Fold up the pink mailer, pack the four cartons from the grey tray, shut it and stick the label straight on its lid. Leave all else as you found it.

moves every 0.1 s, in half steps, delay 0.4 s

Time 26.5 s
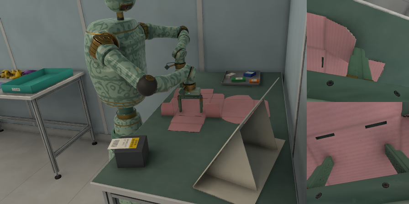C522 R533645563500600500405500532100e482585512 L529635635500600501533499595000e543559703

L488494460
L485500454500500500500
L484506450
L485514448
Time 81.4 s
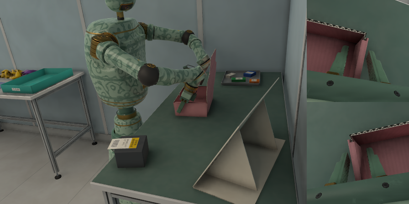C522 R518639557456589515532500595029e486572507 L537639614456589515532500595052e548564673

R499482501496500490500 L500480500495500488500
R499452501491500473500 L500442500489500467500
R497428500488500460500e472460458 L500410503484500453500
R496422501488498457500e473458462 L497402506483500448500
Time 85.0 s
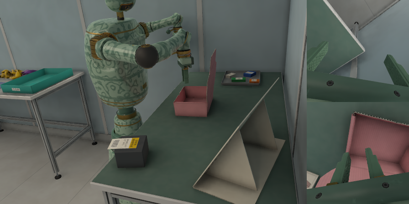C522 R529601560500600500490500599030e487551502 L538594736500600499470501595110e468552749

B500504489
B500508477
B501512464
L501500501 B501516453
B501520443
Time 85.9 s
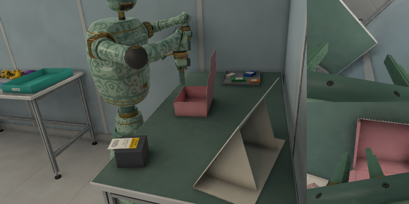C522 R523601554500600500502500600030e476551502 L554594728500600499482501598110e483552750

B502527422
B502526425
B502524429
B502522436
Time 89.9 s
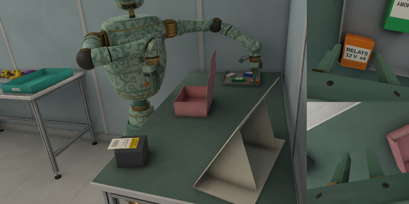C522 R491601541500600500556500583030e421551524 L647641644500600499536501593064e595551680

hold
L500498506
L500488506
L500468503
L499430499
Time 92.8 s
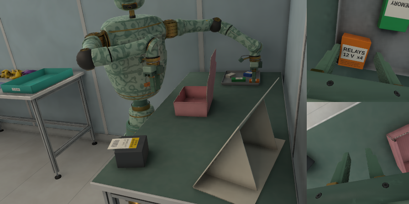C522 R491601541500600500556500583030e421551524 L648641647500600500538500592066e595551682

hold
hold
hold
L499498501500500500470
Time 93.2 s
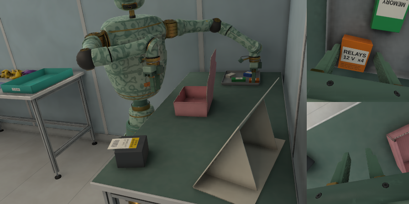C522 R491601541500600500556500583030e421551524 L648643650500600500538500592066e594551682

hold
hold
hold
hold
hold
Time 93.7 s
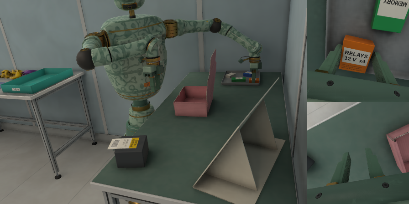C522 R491601541500600500556500583030e421551524 L648644650500600500538500592050e595552682

L500492500
L500478500
L499450499
L499414499
L497416500
L499456501
hold
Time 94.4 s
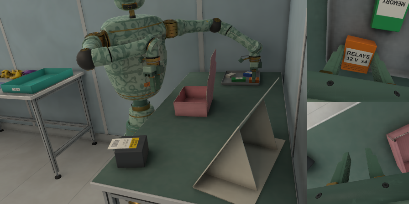C522 R491601541500600500556500583030e421551524 L648642650500600500538500592049e594551683

hold
hold
hold
L449470495
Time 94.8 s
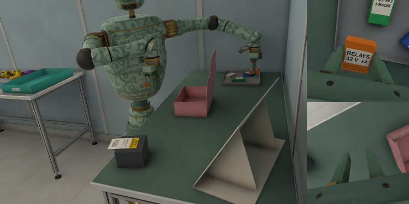C522 R491601541500600500556500583030e421551524 L648627650500600500538500592049e592548690

L400446488
L372452487500498500500
L365476485
L363494484
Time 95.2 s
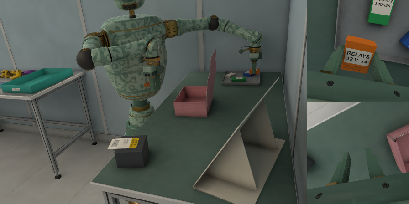C522 R491601541500600500556500583030e421551524 L648628650500600500538500592049e593548689

L363498484
L360498486e473504530
L359498485500498503500e479504522
L361500484e487504512
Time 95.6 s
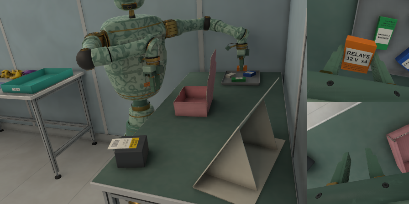C522 R491601541500600500556500583030e421551524 L624619647502600500537499593049e584549706

L365500477e507498493
L391500443500498503500e547492441
L418500404
L425500387
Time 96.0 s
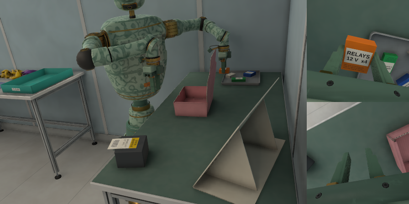C522 R491601541500600500556500583030e421551524 L595619644502600500537499593049e578550713

L420498389
L426496389499498501500e545480329
L436498382
L452498373
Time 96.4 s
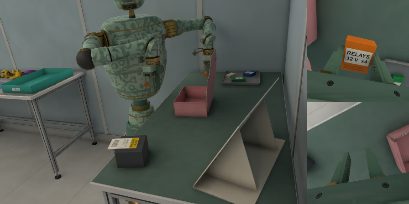C522 R491601541500600500556500583030e421551524 L572619632501600500535500593049e587549701

L461500368
L464498365499498501500
L464502368
L466516374
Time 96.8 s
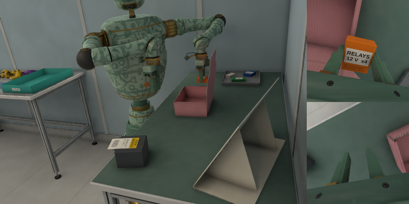C522 R491601541500600500556501583030e421551524 L557619608501600500535499594049e597545665

L471538388
L482578430
L491608473
L497588497
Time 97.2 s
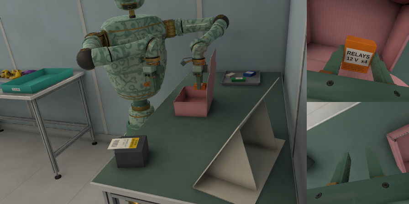C522 R491601541500600500556500583030e421551524 L549619580500600501534499594049e592544634

L499548501
L499526501499500499500
L499520501
L500512500
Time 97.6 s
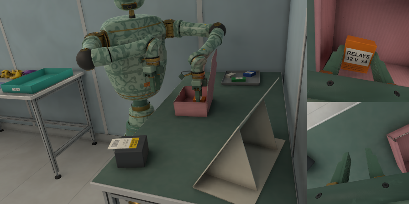C522 R491601541500600500556500583030e421551524 L545635564500600501534499594049e584554620

L500504500
hold
hold
hold
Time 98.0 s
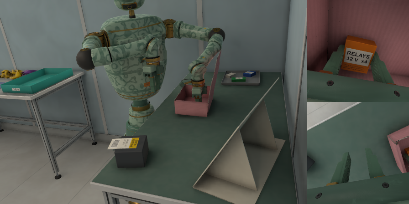C522 R491601541500600500556500583030e421551524 L544643564500600500534500594049e582559619

L499500501500500500514
L499500501500500500508
hold
hold
L500490500
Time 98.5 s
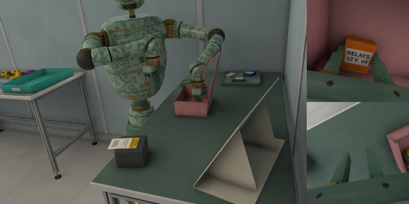C522 R491601541500600500556500583030e421551524 L544643564500600500534500594049e582559619

L500442500500506500500
L503394506500512500500
L509392540500516500500
L518418576500518500500
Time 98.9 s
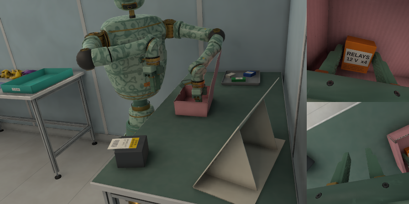C522 R491601541500600500556500583030e421551524 L544643564500600500534500594057e582560619

L528454607501518501500
L531482626503516500500
L532496633503516500500
L531498635503516500500
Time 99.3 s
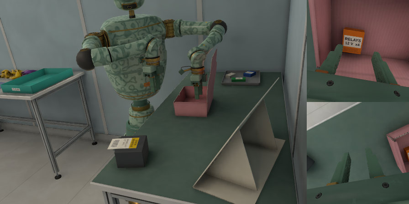C522 R491601541500600500556500583030e421551524 L546624569500600499542501591057e586549623

L533498635503514500500
L538498631501514501500
L555498620501516501500
L573498612501516499500
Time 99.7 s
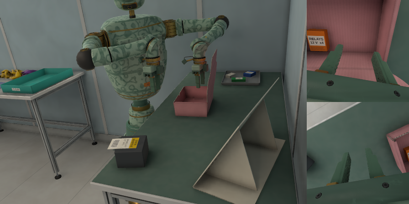C522 R491601541500600500556500583030e421551524 L553620595500600499553501585057e596545647

L574500614501516499500
L567500618503514500500
L555498626501514499500e396508641
L548498627501516499500e384514625
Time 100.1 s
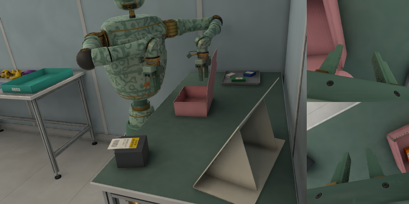C522 R491601541500600500556500583030e421551524 L564620622500600499562501578057e595547682

L564498615501516499500e398510590
L587500602501516499500e424512556
L599500594501516499500e447510534
L602500594501516499500e467510520
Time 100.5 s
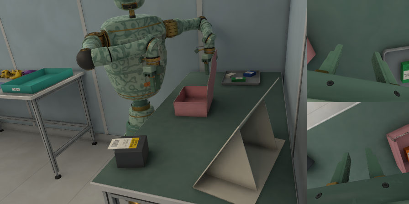C522 R491601541500600500556500583030e421551524 L578619647500600499571501571057e577549715

L602502594501514499500e483518508
L600510592501512499500e497520500
L596532588501508499500e510522493
Re499500501 L586550579501504499500e519524485
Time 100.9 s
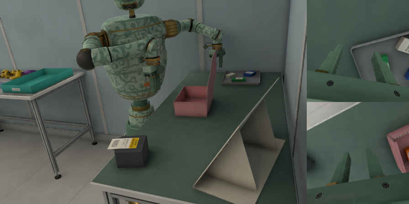C522 R491601541500600500556500583030e421551524 L596619668500600499579501562057e560552729

L551538551
L520512519
L503500503
hold
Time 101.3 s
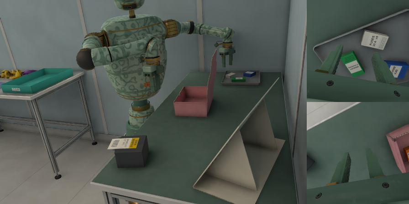C522 R491601541500600500556500583030e421551524 L617624687499600499583501556057e559556729

hold
hold
hold
L501500501
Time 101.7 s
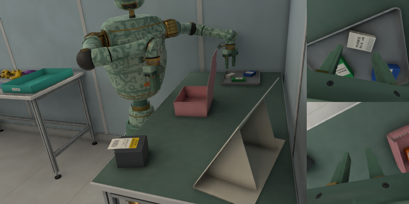C522 R491601541500600500556500583030e421551524 L622627691500600500583500555057e561558728

hold
hold
hold
L503524506500500500521
L502548511500498500500
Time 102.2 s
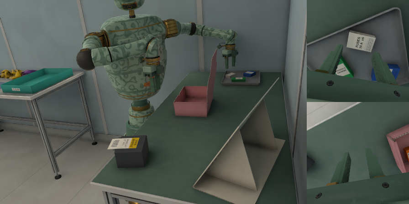C522 R491601541500600500556500583030e421551524 L622627691500600500583500555057e561558728

L502558511e500522494
L503556506e503526492
L500548503
L499536499
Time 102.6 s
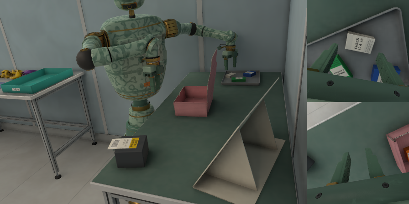C522 R491601541500600500556500583030e421551524 L622631692500600500583500555078e561558727

L499518501
hold
hold
hold
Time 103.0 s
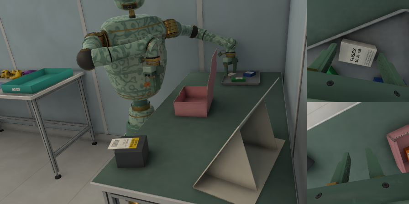C522 R491601541500600500556500583030e421551524 L623642693500600500583500556078e563563726

hold
L500500500
L500500500500500500469
hold
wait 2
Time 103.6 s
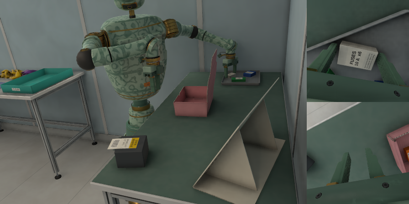C522 R491601541500600500556500583030e421551524 L623644693500600500583500556078e563563725

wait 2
L499492499
L500478500
L499450501
L499416501e487474515
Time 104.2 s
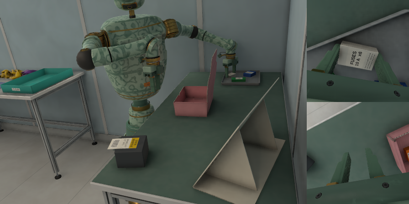C522 R491601541500600500556500583030e421551524 L623644693500600500583500556064e563563725

L499418501e491478511
L500456500e494490505
L500488500e499498501
hold
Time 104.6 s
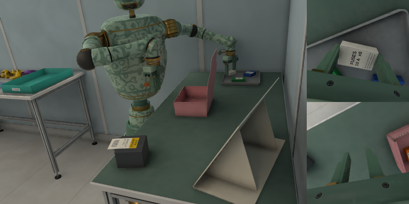C522 R491601541500600500556500583030e421551524 L623636693500600500583500556064e562561726

hold
L463470466500494500500
Re500498500 L425446433500486500500e478472517
L405454416500484500500e479472516
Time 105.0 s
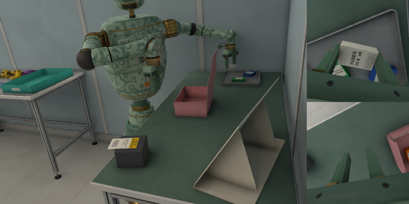C522 R491601541500600500556500583030e421551524 L623628693500600500583500556064e561558728

L401476409499484501500e497480503
L400492408500484503500e512484495
L398498406500484503500e526482487
L397498407499484501500e538482479
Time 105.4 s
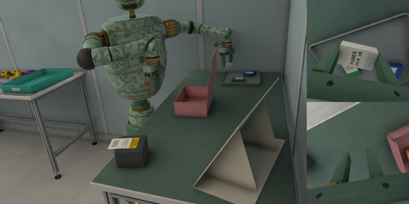C522 R491601541500600500556500583030e421551524 L613621684501600500579499561064e558555730

L400500405499484501500e558490460
L423500392499484501500e590492429
L446500379500484503500e614492396
L449498373500484503500
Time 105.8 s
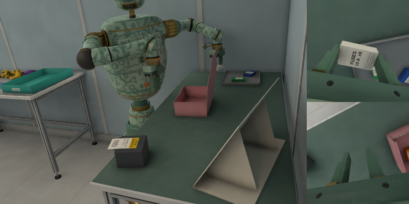C522 R491601541500600500556500583030e421551524 L591619664501600501571499570064e560551729

L441498375499486501500
L425498385497486500500
L413498393497486500500e559496336
L407498401499486501500e540488331
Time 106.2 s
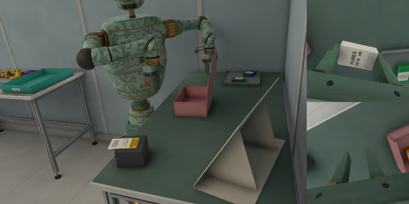C522 R491601541500600500556500583030e421551524 L576620641501600501562499578064e578549714

L405498405499484501500e518490327
L416498396499484501500
L429498383499484501500
L438498375499484501500
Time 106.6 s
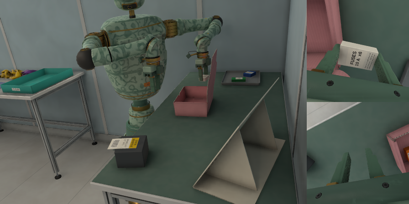C522 R491601541500600500556501583030e421551524 L559620617501600501554499584064e595548681

L441502375497484500500
L443516381497484500500
L450538394497486500500
L469578433
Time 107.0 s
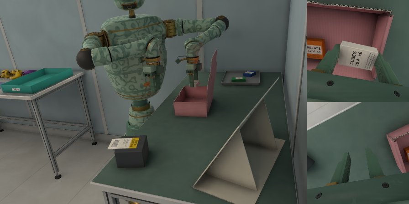C522 R491601541500600500556500583030e421551524 L542619594500600501544499590064e595546645

L490606474
L499586496
L500546500
L499526501
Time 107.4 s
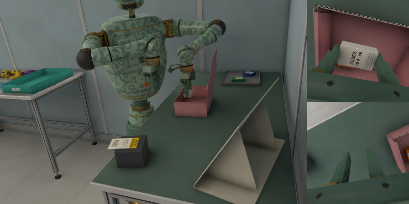C522 R491601541500600500556500583030e421551524 L531626571500600501534499594064e584548619

L500522500
hold
hold
hold
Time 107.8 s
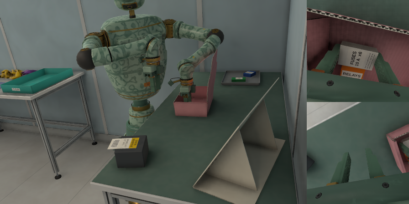C522 R491601541500600500556500583030e421551524 L530641569500600500534500594064e580559616

hold
hold
L501500501500500500514
L500500503500500500508
L499500501
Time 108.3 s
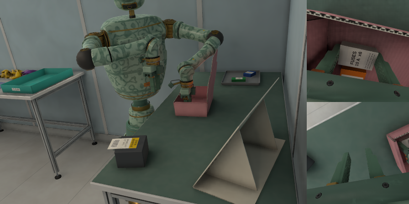C522 R491601541500600500556500583030e421551524 L530643569500600500534500594064e579561616

hold
L500470500
L500416500500504500500
L508390517500510500500
L522402551500512500500
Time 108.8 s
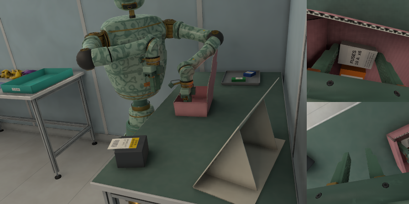C522 R491601541500600500556500583030e421551524 L530644569500600500534500594072e579561616

L537434585500512500500
L549470607503510500500
L555492620503510500500
L555498623503510500500
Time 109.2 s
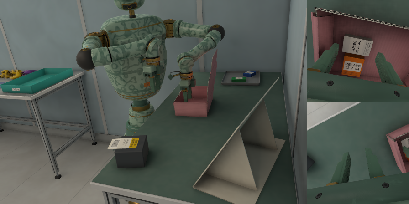C522 R491601541500600500556500583030e421551524 L531629570500600499537500593072e582552617

L561498618501510499500
L573498610501510499500
L581498604501510501500
L589498598501510501500
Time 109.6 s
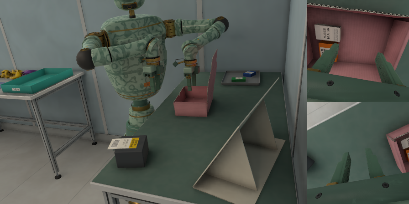C522 R491601541500600500556500583030e421551524 L541621591500600499545501589072e593546638

L586498600501510499500
L579500607501508499500
L568500614501508499500
L561498618501510499500
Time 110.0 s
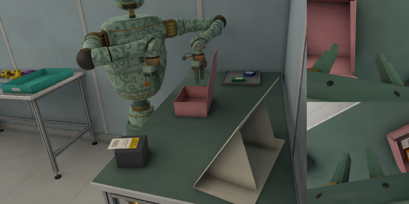C522 R491601541500600500556500583030e421551524 L557620614500600499551501586072e596547673

L572498605501512499500e412506602
L594500585501510499500e436512561
L613500570501510499500e465510529
L620500566501510499500e484508512
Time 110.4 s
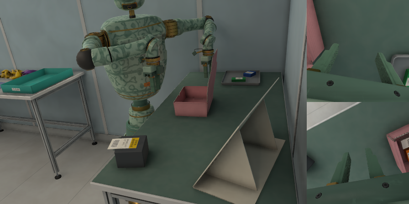C522 R491601541500600500556500583030e421551524 L574620636499600499557501582072e583548707

L620498566501510499500e496506504
L619498565501510499500e509506492
L620498564503510497500e519508485
L620498564502508496500e526504479
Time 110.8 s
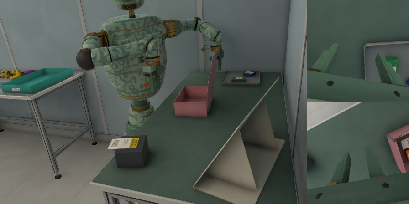C522 R491601541500600500556500583030e421551524 L593620655499600499563501577072e569550723

L619502565500508497500e533500468
L620506566500508497500e542500457
L616520562501508499500
L605544556
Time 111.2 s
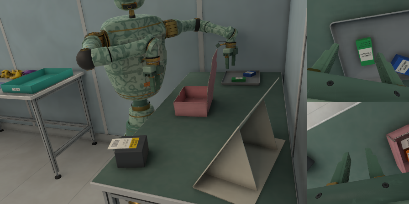C522 R491601541500600500556500583030e421551524 L619620668499600500569501572072e571552721

L583544546
L545520529503500494500
L515502511
hold
